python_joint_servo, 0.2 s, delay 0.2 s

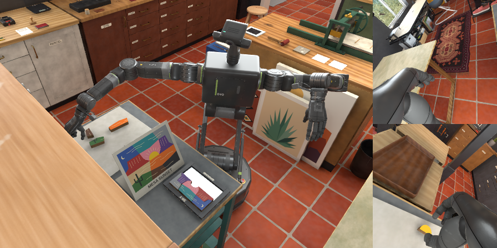R joints 124 92 -125 67 78 -48 24, 397 -756 856, -1 1 -100, 73 -68 -1, 19, tips 15 23 125, 15 70 126, 6 44 74, -10 40 66, -22 39 59. L joints 107 97 -66 135 91 -87 39, 329 362 1042, 0 0 -100, -100 0 0, 96, tips 15 12 123, 21 -106 124, 4 -106 125, -13 -107 122, -28 -104 102. Torso joints 225. Base. Camera 1310 -62 1913, -73 -10 -68, -15 99 1
right.servo_j([2.156, 1.610, -2.184, 1.168, 1.364, -0.842, 0.416])
right.gripper.move(0.019)
right.move_thumb(0.015, 0.023, 0.125)
right.move_index(0.015, 0.070, 0.126)
right.move_middle(0.006, 0.044, 0.074)
right.move_ring(-0.010, 0.040, 0.066)
right.move_little(-0.022, 0.039, 0.059)
left.servo_j([1.864, 1.699, -1.151, 2.361, 1.586, -1.510, 0.674])
left.gripper.move(0.096)
left.move_thumb(0.015, 0.012, 0.123)
left.move_index(0.021, -0.106, 0.124)
left.move_middle(0.004, -0.106, 0.125)
left.move_ring(-0.013, -0.107, 0.122)
left.move_little(-0.028, -0.104, 0.102)
torso.move(0.225)
base.move(0.000, 0.000, 0.000)

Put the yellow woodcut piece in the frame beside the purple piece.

right.servo_j([1.798, 1.455, -2.215, 0.858, 1.846, -0.550, 0.154])
right.gripper.move(0.018)
right.move_thumb(0.015, 0.024, 0.125)
right.move_middle(0.006, 0.044, 0.075)
right.move_ring(-0.010, 0.041, 0.066)
right.move_little(-0.021, 0.039, 0.059)
left.servo_j([1.818, 1.700, -1.095, 2.359, 1.595, -1.511, 0.673])
torso.move(0.222)
